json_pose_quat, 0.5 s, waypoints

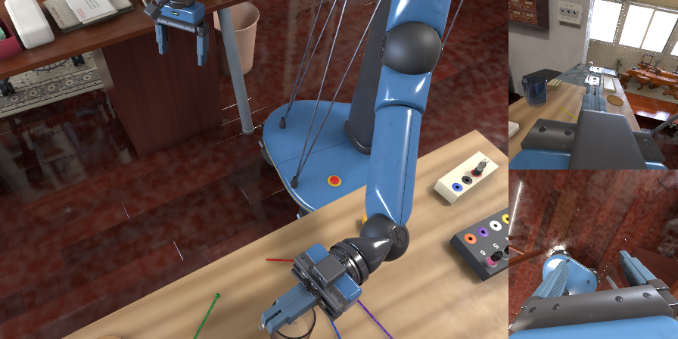R 522 24 868, 13 12 -98, 71 -70 1, 94. L 575 698 928, 96 26 5, 26 -97 0, 2. Camera 667 867 1532, -21 -56 -80, -93 36 0
{"right": {"position": [0.522, 0.024, 0.868], "rotation": [0.030, -0.919, -0.385, -0.082], "gripper": 0.094}, "left": {"position": [0.575, 0.698, 0.928], "rotation": [0.095, -0.683, -0.090, -0.719], "gripper": 0.002}}

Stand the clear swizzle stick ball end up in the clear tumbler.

{"right": {"position": [0.522, 0.023, 0.868]}, "left": {"position": [0.570, 0.697, 0.912], "rotation": [0.095, -0.684, -0.090, -0.718], "gripper": 0.000}}
